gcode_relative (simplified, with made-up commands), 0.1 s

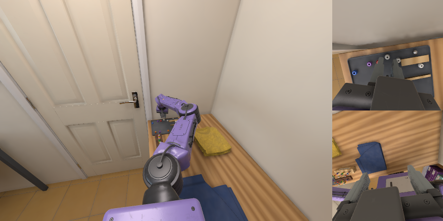R 356 47 496, 0 0 -100, 0 -100 0, 94. L 119 876 63, 10 34 -94, 97 -26 1, 21. Base. Head 84 33. Camera 60 89 635, 9 83 -55, 99 -10 0

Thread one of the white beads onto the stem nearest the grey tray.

T2 G91 G1 X1.1 Y2.0 Z-1.8 A0.1 B-0.1 C0.7 S21.1
